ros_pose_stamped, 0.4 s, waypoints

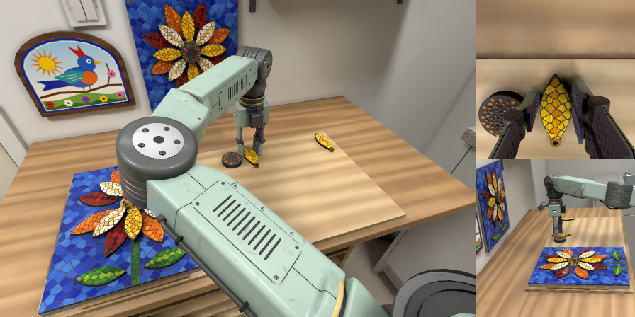R 785 -31 33, 1 0 -100, -1 -100 0, 36. Base. Camera 243 180 485, 72 -24 -65, -31 -95 1
pose: {position: {x: 0.7854, y: -0.0311, z: 0.0328}, orientation: {x: -1.000, y: 0.005, z: -0.003, w: 0.001}}
gripper: {position: 0.0362}
base: {forward: 0.0000, left: 0.0000, turn_left: 0.000}

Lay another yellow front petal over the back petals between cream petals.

pose: {position: {x: 0.7854, y: -0.0311, z: 0.0439}, orientation: {x: -1.000, y: 0.005, z: -0.002, w: 0.001}}
gripper: {position: 0.0300}
base: {forward: -0.0001, left: 0.0000, turn_left: 0.000}
